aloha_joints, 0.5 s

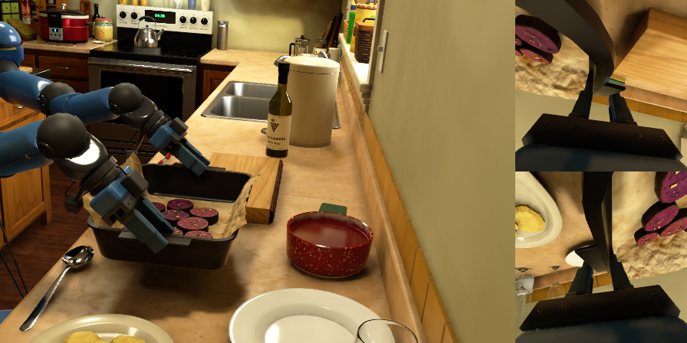R joints 34 84 28 27 -77 -30, 792 -583 1059, 70 6 -72, 0 100 8, 32. L joints -39 84 25 -31 -65 43, 788 -219 1062, 80 -4 -60, 0 100 -7, 32. Torso joints 471. Camera 1006 -1408 1478, -7 94 -33, 99 10 7
[-0.675, 1.460, 0.435, -0.537, -1.132, 0.747, 0.34, 0.600, 1.466, 0.496, 0.470, -1.341, -0.524, 0.34, 0.471]

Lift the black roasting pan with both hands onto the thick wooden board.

[-0.628, 1.323, 0.742, -0.482, -1.263, 0.624, 0.13, 0.548, 1.355, 0.752, 0.423, -1.445, -0.430, 0.13, 0.472]
